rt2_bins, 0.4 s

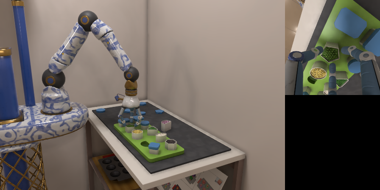R 387 -220 73, -2 2 -100, 100 1 -2, 48, tips 0 -34 147, 28 16 147, -27 16 146. Base. Camera -75 -1296 542, 43 86 -27, 90 -44 0

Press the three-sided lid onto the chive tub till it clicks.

0 148 183 138 128 127 166 163 128 128 127 128 128 128 128 129 128 128 128 128
